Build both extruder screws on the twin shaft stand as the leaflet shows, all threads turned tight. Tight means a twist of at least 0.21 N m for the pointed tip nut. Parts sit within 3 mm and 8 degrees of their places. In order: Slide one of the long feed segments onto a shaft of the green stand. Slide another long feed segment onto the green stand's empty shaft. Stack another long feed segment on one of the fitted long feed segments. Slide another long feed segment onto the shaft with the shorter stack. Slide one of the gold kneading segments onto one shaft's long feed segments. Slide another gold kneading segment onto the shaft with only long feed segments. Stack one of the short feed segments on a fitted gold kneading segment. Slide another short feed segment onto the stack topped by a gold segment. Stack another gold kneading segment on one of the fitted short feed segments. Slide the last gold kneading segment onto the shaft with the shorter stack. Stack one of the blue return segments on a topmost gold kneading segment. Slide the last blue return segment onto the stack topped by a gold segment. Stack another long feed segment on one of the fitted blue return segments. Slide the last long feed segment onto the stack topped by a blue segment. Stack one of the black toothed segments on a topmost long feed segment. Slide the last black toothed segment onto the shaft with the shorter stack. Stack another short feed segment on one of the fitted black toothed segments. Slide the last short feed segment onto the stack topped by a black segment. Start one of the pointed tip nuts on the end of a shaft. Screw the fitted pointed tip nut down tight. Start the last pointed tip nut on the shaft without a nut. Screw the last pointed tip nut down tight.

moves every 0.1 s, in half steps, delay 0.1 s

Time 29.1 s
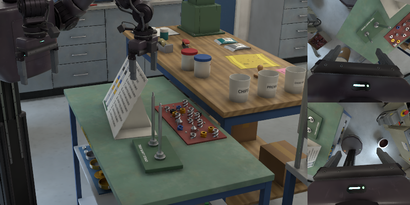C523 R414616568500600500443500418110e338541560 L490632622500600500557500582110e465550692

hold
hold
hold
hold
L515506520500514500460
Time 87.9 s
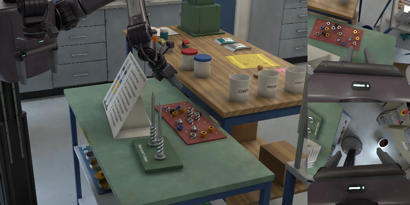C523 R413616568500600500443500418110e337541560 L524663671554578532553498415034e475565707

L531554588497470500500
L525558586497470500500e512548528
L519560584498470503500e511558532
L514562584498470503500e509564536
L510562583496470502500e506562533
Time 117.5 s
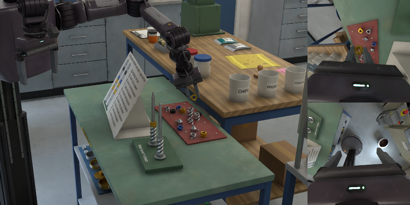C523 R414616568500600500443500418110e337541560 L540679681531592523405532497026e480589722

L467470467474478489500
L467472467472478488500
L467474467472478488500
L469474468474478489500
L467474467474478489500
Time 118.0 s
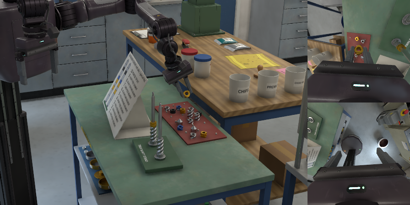C523 R414616568500600500443500418110e338541560 L532672672538592507413538468026e476589732

L467476467474478489500
L468480470474478489500
L468482470472478488500
L468482470472478488500
L468484470474478489500
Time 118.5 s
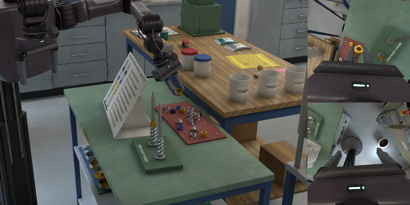C523 R414616568500600500443500418110e338541560 L523666663548587492427535441026e473591739

L466486471474478489500
L466488471474478489500e502500497
L468488472472478488500e505494493
L468490472472478488500e508498489
L467492474474478489500
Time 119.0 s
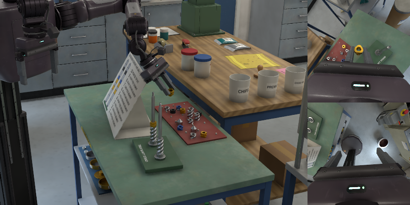C523 R414616568500600500443500418110e338541560 L515662655560578483446524420026e472591740

L467492474474478489500
L470490474474478489500
L471492475476480488500
L475494480480482491500
L480494486486486492500
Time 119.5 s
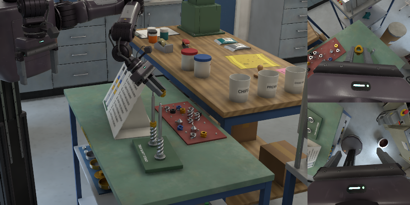C523 R414616568500600500443500418110e338541560 L507661648572566478465507407026e476592732

L484494491491492496500e515490462
L491496496494496498500e508488479
R496498502 L497498500498498499500
hold
hold
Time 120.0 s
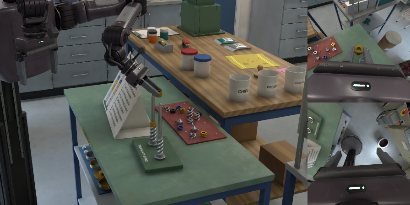C523 R413616568500600500443500418110e338541560 L504660646576561478472500404026e479590725

L497498500
hold
L496498495
L499498484500498500500e509494470
L500498473e513482448
L502500462500496500500e511470432
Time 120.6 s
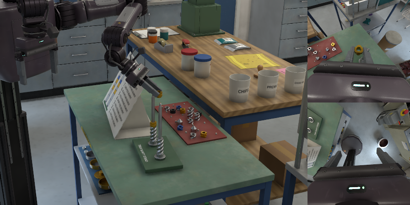C523 R413616568500600500443500418110e338541560 L504660644576561479473500404026e480590722

L502500462500496500500e508474437
L502500470500496500500e504480449
L499502480e502486460
L500500490e500488473
L498502496498500499500e499490484
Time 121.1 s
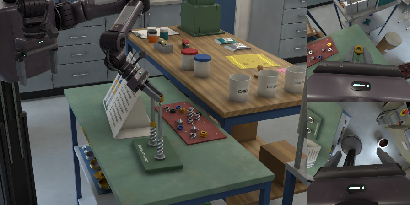C523 R413616567500600500443500418110e337541560 L505661635577562481476501403026e481583707

L498508499e499494487
L499512502e500498490
L499516502
L497520500
L496522502
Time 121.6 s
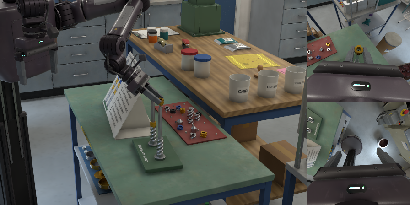C523 R413616568500600500443500418110e337541560 L506664635577561481476500403026e481582704

L498524503
L499528502
L498538499e507530490
L498552499
L498568499
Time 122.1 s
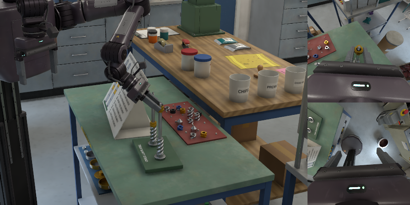C523 R413616568500600500443500418110e337541560 L506672635577561481476500403026e482587702

L498582499
L498582499e501546488
L500572500e500540493
L499556502e499524487
L498538499e499516487
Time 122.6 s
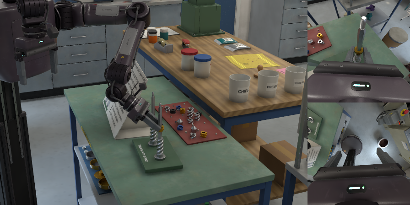C523 R413616568500600500443500418110e338541560 L506693635577561481476500403026e483599699

L498524499e498516499
L498514499e498514503
L500508500e499506502
hold
hold
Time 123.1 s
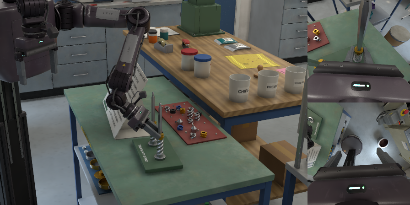C523 R413616568500600500443500418110e338541560 L506700635577561481476500403026e483603699

hold
hold
L500500500500500500500
hold
hold
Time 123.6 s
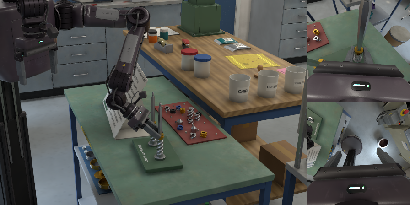C523 R413616568500600500443500418110e338541560 L506700635577561481476500403026e483603699

hold
L499498502
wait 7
L499498502500500500510
L499498502500500500508
hold
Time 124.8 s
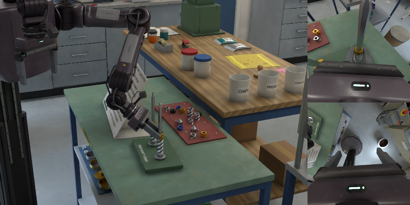C523 R413616568500600500443500418110e337541560 L506700635577561481476500403026e483603699

hold
L497496500
L497480500
L497458500
L499428502
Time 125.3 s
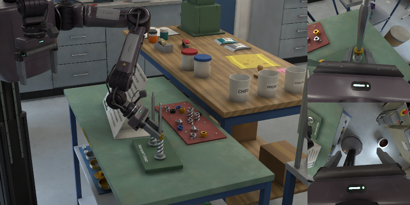C523 R414616568500600500443500418110e337541560 L506698635577561481476500403034e483602700

L497404500
L499394502e501474523
L499392502e499462509
L500392500e498438496
L499398502500498500500e493424495
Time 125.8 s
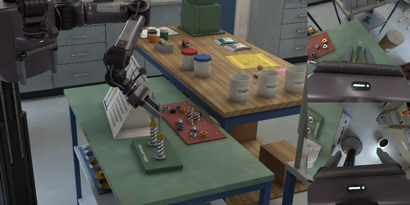C523 R413616568500600500443500418110e337541560 L506673635577561481476500403034e483596708

L500418514496496502500e491446516
L502442531493494503500
L511466557487490508500
L519482577480486511500
L529492591476484513500
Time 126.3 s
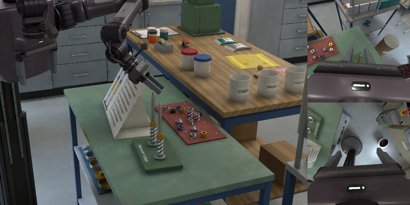C523 R413616567500600500443500418110e337541560 L507654641576563481480494402034e480585719

L536494599476482517500
L541498598479480519500
L546504594482478519500
L551514590486474520500
L553520589488472521500
